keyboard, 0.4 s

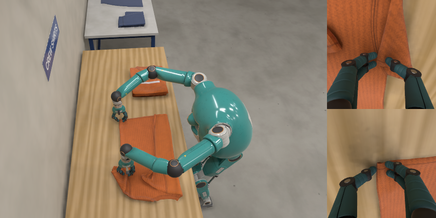R -263 1556 1391, 4 100 2, 99 -4 15, 20, tips 0 -20 145, 12 16 147, -12 18 147. L -184 1547 945, -7 100 -1, -99 -7 -16, 18, tips 0 17 146, 12 -18 147, -12 -19 146. Base. Camera 2375, 2 72 70, 100 -3 0

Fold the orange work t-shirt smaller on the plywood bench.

R> d3 x14 thumb 0 6 0 index 0 -6 -1 middle 0 -5 0 L> x15 thumb 0 -6 0 index 0 6 0 middle 0 6 0
